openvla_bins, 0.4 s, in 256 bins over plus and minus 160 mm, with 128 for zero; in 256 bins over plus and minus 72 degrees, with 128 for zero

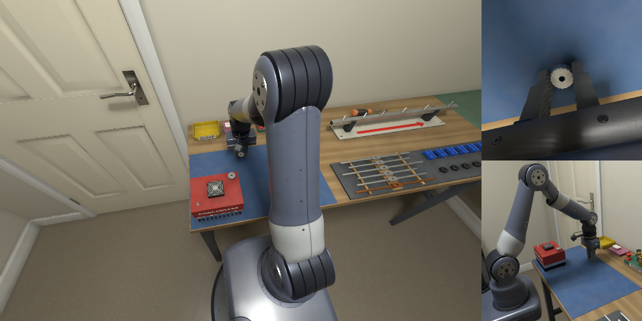R 1 -26 782, 1 60 80, -98 16 -11, 25. Base. Camera 624, 0 -60 -80

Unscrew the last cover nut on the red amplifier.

128 128 128 128 128 128 83 128 128 128
